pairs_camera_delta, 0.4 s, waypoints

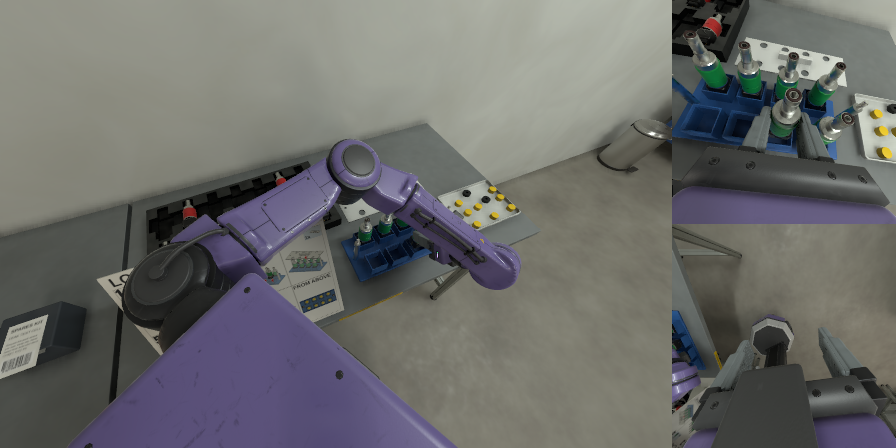R 582 192 274, 0 56 83, 55 70 -47, 94. L 244 28 651, -31 -25 92, 92 -32 22, 37. Base. Head 38 56. Camera 667, 0 -56 -83

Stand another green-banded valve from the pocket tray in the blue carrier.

R: position x=+0 y=+0 z=+0 | L: position x=+1 y=+15 z=+21 rotation rx=+0.0 ry=+0.1 rz=+0.1 grip=-37 | base forward=+0 left=+0 turn_left=+0.0 | head pan=-0.1 tilt=+0.0
